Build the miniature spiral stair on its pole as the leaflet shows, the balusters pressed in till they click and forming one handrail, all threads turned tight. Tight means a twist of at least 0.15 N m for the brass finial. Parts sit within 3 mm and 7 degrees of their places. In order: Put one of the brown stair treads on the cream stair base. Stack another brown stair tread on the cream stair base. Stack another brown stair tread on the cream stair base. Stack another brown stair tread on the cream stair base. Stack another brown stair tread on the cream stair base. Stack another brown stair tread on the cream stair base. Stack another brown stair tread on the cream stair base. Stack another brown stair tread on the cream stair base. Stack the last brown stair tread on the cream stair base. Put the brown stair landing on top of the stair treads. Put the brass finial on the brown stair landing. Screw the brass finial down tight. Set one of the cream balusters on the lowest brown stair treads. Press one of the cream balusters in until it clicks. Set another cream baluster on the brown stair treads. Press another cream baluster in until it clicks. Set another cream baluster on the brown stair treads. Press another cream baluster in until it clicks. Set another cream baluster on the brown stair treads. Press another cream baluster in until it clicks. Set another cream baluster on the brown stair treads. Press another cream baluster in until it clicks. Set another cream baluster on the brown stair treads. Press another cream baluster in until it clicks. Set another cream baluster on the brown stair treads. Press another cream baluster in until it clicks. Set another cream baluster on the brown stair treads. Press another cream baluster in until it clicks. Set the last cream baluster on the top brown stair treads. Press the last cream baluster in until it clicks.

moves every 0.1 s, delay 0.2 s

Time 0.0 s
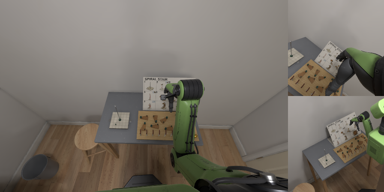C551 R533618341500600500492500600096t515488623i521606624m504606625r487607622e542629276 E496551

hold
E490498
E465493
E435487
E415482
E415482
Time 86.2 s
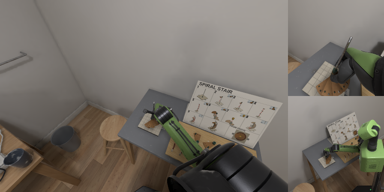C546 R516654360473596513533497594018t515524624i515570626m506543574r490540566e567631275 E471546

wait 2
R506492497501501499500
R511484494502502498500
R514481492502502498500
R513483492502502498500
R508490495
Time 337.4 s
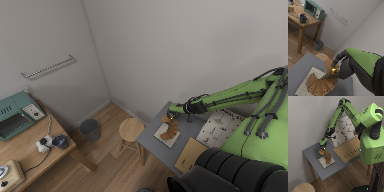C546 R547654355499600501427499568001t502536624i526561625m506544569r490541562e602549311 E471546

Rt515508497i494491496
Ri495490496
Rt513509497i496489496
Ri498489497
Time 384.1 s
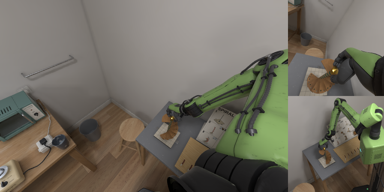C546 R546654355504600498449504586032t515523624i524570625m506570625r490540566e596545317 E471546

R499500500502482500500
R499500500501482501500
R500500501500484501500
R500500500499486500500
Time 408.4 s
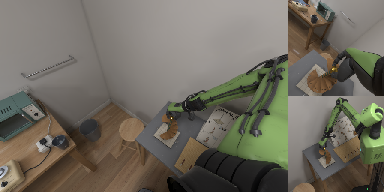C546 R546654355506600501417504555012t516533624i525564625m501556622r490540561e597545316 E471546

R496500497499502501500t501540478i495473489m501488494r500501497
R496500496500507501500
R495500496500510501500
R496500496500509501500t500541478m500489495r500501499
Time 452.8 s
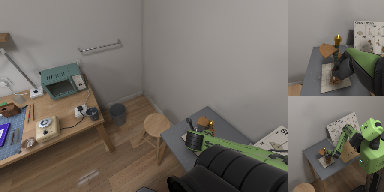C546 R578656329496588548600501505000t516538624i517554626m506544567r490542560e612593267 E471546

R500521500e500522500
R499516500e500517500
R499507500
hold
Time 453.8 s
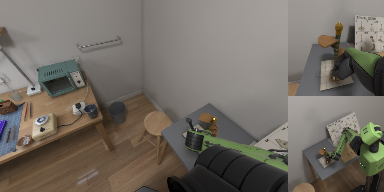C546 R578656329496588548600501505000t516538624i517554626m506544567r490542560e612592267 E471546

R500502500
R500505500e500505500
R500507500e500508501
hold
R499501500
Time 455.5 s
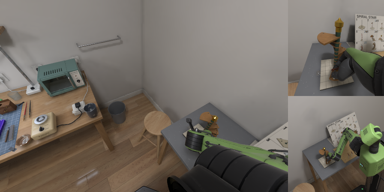C546 R578656329496588547600501505005t515532624i516561626m507543569r490541562e612592267 E471546

Rt500499500m500500502
Rm500500502r500500501
R500500500
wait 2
R499500501499498499500t500494500i500506499
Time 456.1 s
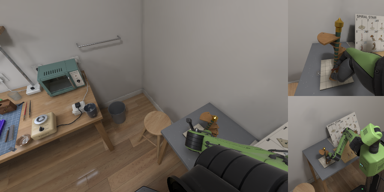C546 R578656329496588548600501505007t515531624i515563626m507543574r490541566e612592267 E471546

R498499501498496498500t500488500i500512499
R497499502497494498500
R496499503496492497500
R496498504496492496500
R496498504496492496500
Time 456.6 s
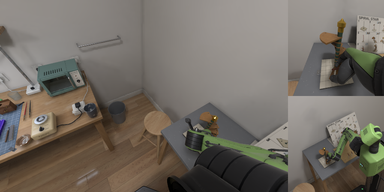C546 R577656330496590544599499512023t515520624i515574625m507543574r490541566e612592268 E471546

R496498504496491496500
R496498503496491496500
R496498503496491496500
R496499503496492497500
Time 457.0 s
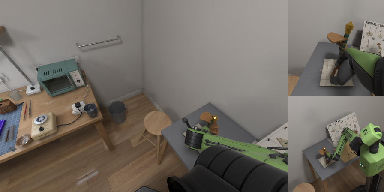C546 R575655331496592538597494524025t515519624i515575625m507543574r490541566e612592270 E471546

R497499503497492497500
R497498502497493497500
R498498502497494497500
R498499501498496498500
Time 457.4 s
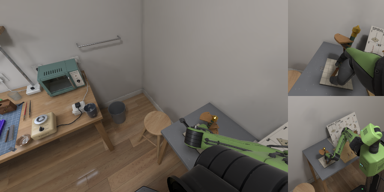C546 R574655332496595532592491537025t515519624i515575625m507543574r490541566e612591271 E471546

hold
R500500500
hold
hold
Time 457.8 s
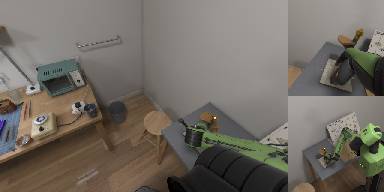C546 R573655332497595530591490541025t515519624i515575625m507543574r490541566e612590271 E471546

hold
R500504500e500505500
R500510500e500511500
R499512500e500513500
R499507500e500509500
hold
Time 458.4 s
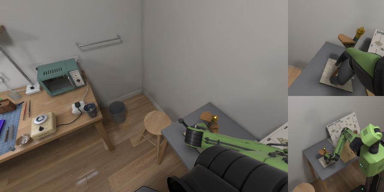C546 R573655333497595530591490541025t515519624i515575625m507543574r490541566e612591271 E471546

hold
Rr500499501
Rm499500501
hold
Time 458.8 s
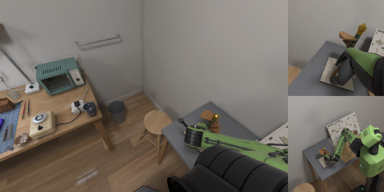C546 R573654333497595530591490541025t515519624i515575625m507543574r490541565e612591271 E471546

R501502500
R501503500m500501501
R501504500
R501505501500500501500
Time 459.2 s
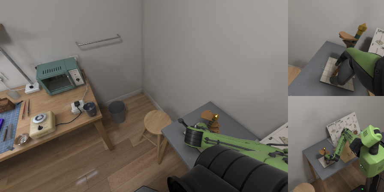C546 R573655332497595530591490541026t515518624i516575625m506543574r490540566e612591271 E471546

R501506501
hold
Rr500501501
Rm501500503
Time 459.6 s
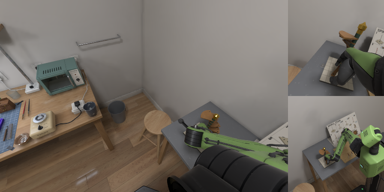C546 R573655332497596529591490541026t515518624i515575625m506544573r490540566e612591271 E471546

hold
R501502502r500500501
R502498502501500500500m500499503
R502491501502500499500
R501483498503500498500
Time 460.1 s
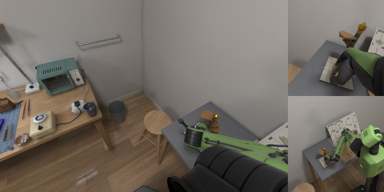C546 R573655332497596529591490541026t515518624i515575625m507544574r490541566e612591271 E471546

R500478493504500497500m500500499
R501477490504501496500
R502482490503501497500m500500498
R502490492
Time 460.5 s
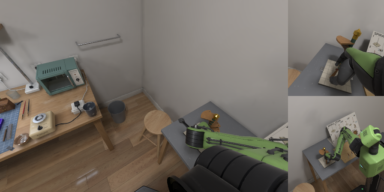C546 R574648330500594534590485540026t515518624i515575625m506543576r490540567e615582277 E471546

R501496495
hold
R500500499
hold
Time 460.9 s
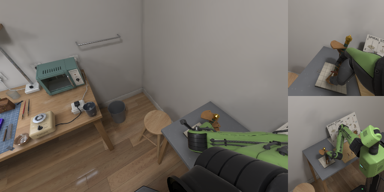C546 R574644328503593535590483539026t515518624i515575625m506543574r490540567e615578279 E471546

hold
R500497500
R500491500e500492501
R500484500e500484501
R500477500e500478502
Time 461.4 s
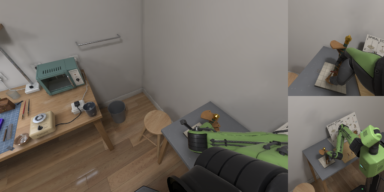C546 R574644327503594535590483539026t515518624i515575625m506543574r490540567e615578279 E471546

R500472500e500474503
R500470500e500474504
R501472501e500475503
R501475501e500476501
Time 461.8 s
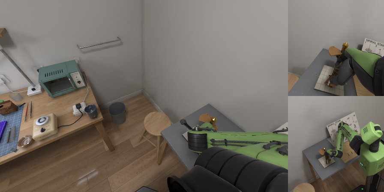C546 R574643327503593536590482539026t515518624i515575625m506543574r490540567e615576280 E471546

R501477500e500477500
R501476500499500501500e500477500
R501476500e500477501
R501480501e500478499
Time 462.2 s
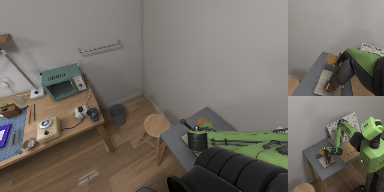C546 R574642327503593536590482539026t515518624i515575625m506543574r490540567e615576280 E471546

R501487500e500483497
R500494500
hold
hold
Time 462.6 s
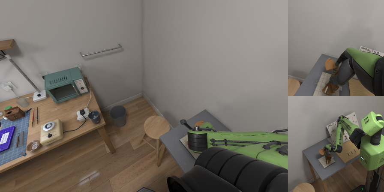C546 R575644327503593535590482539026t515518624i515575625m506543574r490540567e615578279 E471546

hold
hold
B500500501
B500500503
B500500504
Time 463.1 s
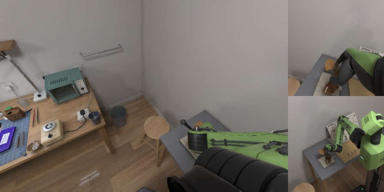C546 R574644327503593535590482539026t515518624i515575625m506543574r490540567e615578279 E471546

B495500502
B483500501
B469500500
B460500500
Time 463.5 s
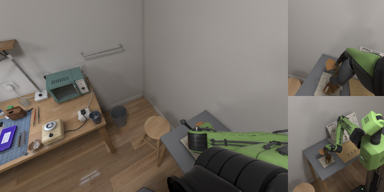C546 R575644327503594535590482539026t515518624i515575625m506543574r490540567e617578277 E471546

B462500499
B475500499
B491500497
B500500487
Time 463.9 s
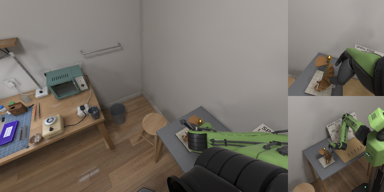C546 R574643328502593536590483539026t515518624i515575625m506543574r490540567e614578280 E471546

B501500470
R501500499 B500500453
B500500440
B500500432
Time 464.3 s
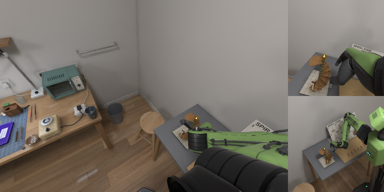C546 R575644327503594535590482539026t515518624i515575625m506543574r490540567e618578275 E471546

R500500500 B500500429
B500500431
B500500438
B500500449
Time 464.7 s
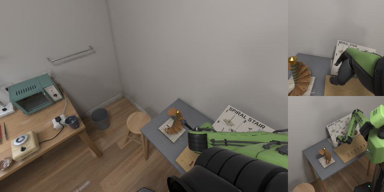C546 R575644327503593536590482539026t515518624i515575625m506543574r490540567e616577279 E471546

R500499499 B500500462
B500500479
hold
R498500502
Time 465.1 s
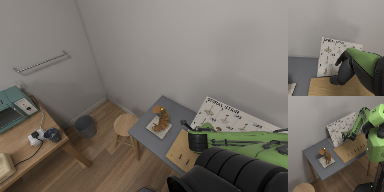C546 R574644327503593536590483539026t515518624i515575625m506543574r490540567e615578279 E471546

hold
hold
hold
R497505500497495500500t500508500i500493500
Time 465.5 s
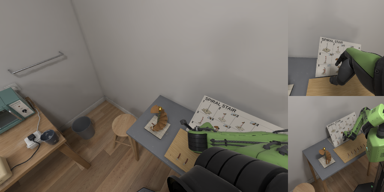C546 R575644327503593535590482539026t515518624i515575625m506543574r490540567e615578279 E471546

R493512502494490500500t500511500i500489500
R490518502491484500500t500511500i500490500
R487522501489480501500t499500500i499500500r500500499
R486524500489477501500t500504499i500496499m500500498r500500498
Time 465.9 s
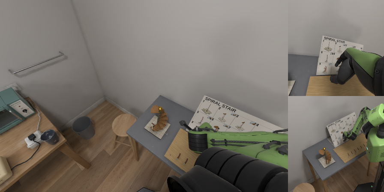C546 R573647328500595530586485549014t515526624i515567625m506543574r490540567e616578279 E471546

R486524498489477501500t500503500i500496500m500501500r500500499
R486522497490476500500t500503500i500497500
R487521495491476501500t500502501i500498501m500500501r500500501
R488520494492475501500t500502500i500498500
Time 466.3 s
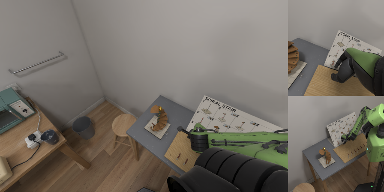C546 R567657327492599513565495576008t515531624i515563625m506544573r490540565e616577278 E471546

R488519494493475501500t501506498i501494498m500500497r500500498
R489518493494475501500t500502499i500498499m499500500r500499500
R490516491495475501500t500505499i501495499m500500499r500500499
R490514491496475502500t499498501i499503501m500500502r500500501
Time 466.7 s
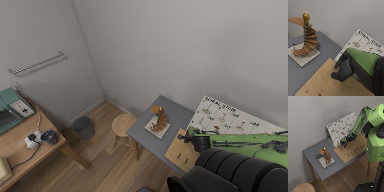C546 R562666324489599498534506594002t516534623i516559624m507544572r490540565e616576277 E471546

R491513490497474502500t500502500i500498500m500500499r500501499
R492512489498474502500t499497501i499503501m500500501r500500501
R492511489499475503500m500500501
R493509488500475504500
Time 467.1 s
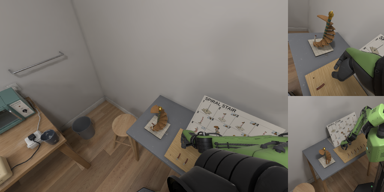C546 R558672319491599488497511599001t515535623i516559625m506544573r490541565e617575276 E471546

R495508487500475504500
R496506487502474504500t500499500i500501500
R496505487503475504500
R497503487503477505500
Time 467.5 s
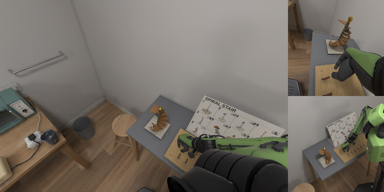C546 R555675314491598485460510591004t515533624i515561625m506544574r490540566e617574276 E471546

R498502487504479505500
R499501490503484504500
R499500494502490503500
R499499497501495501500
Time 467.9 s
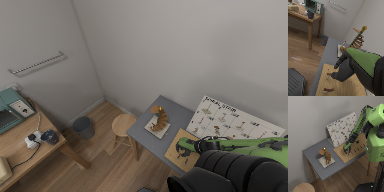C546 R554677309489599487432502573005t515532624i516561625m506544574r490540566e618573275 E471546

hold
R500500500
hold
R500501500
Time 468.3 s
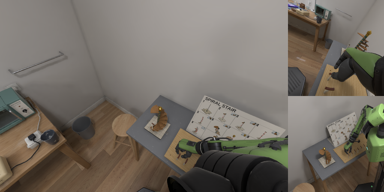C546 R554677308488599488427500569005t515532624i516561625m506544574r490540566e618573275 E471546

R500505500e500506500
R500513500e500513500
R499519500e500519500
R499520500e500520500
R499514500e500515500
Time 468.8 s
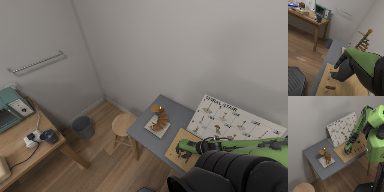C546 R554677308488599488428500569005t515532624i516561625m506544574r490540566e618573275 E471546

hold
hold
hold
hold
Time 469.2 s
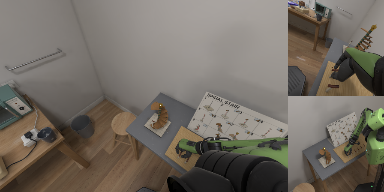C546 R554677308488599488427500569005t515532624i516561625m506544574r490540566e618573275 E471546

Rt500501500i500499500
Rt500504500i500496500
hold
R500500500t500504500i500496500
Rt500504500i500496500
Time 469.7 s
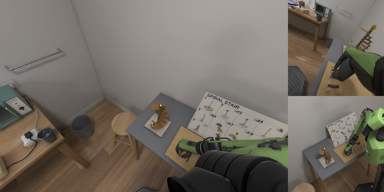C546 R554677308488599488428500569001t515535624i516558625m506544574r490540566e618573275 E471546

Rt500504500i500496500
Rt500504500i500495500
Rt501503499i501497499
Rt501505498i501494497m500500497r500500497
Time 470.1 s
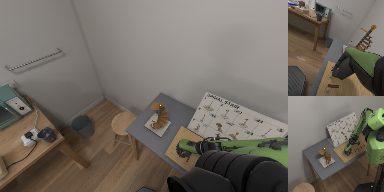C546 R554677308488599488428500569000t515538625i516556626m506544574r490540566e618573275 E471546

hold
Rt500506499i501494499m500500497r500500497
Rm500500497r500500497
Rt500505499m500500497r500501498
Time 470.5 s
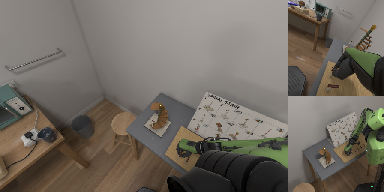C546 R554677308488599488428500569000t515538624i516555625m506544571r490540563e618573275 E471546

Rr500501498
R500497500
R500490500e500491500
R500482500e500482501
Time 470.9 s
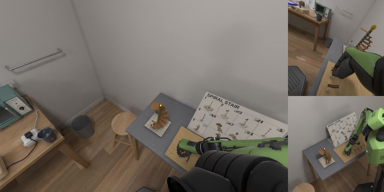C546 R554677308488599488428500569000t515538625i517555626m506544569r490541560e618573276 E471546

R500475499e500476504
R500470499e499472508
R500471499e499474506
R501474500e500477501
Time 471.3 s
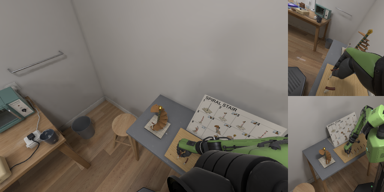C546 R554676308489598486427501568000t515538625i517554626m506544569r490541560e618573277 E471546

R502476499e500479498
R502479499e501481493
R502487499t502506498e501489494
hold
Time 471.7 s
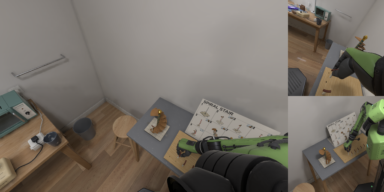C546 R554676308488599487427500569000t515538625i517554626m506544569r490541560e618572276 E471546

hold
hold
hold
hold
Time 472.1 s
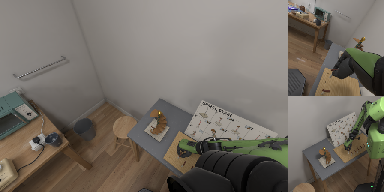C546 R554677308488599488428500569000t515538624i517554626m506544569r490541560e618573275 E471546

B500500504
B500500517
B500500534
B500500550
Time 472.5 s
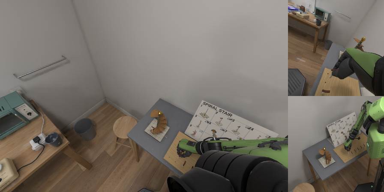C546 R554677308488599488428500569000t515538624i517554626m506544569r490541560e618573276 E471546

R498499501 B500500562
R498499501500499500500 B500500569
B500500571
B500500567
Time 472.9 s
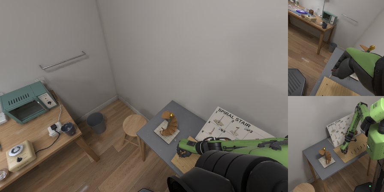C546 R554677308488599488427500569000t515538624i517554626m506544569r490541560e618572276 E471546

B500500560
B500500548
B500500533
R500500499 B500500516
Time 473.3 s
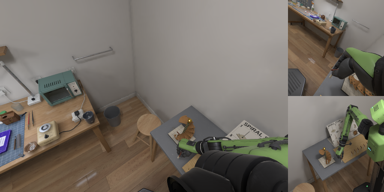C546 R554677308488599488427500568000t515538624i517554626m506544569r490541560e618572276 E471546

R501501499500501500500
hold
hold
R499500500
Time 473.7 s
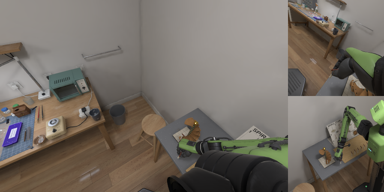C546 R554677308488599488428500569000t515538624i517554626m506544569r490541560e618573276 E471546

hold
hold
hold
R502501505500505499500
